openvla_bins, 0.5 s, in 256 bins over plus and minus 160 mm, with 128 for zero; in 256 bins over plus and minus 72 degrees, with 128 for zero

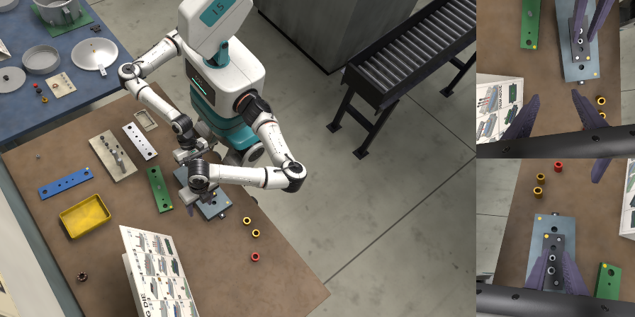R -147 87 1525, 21 81 55, -83 44 -33, 28. L -137 172 1371, -7 51 85, 79 -49 36, 67. Base. Camera 1453, 7 -51 -86

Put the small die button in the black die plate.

58 91 92 123 142 148 75 128 128 128 128 128 128 133 128 128 128
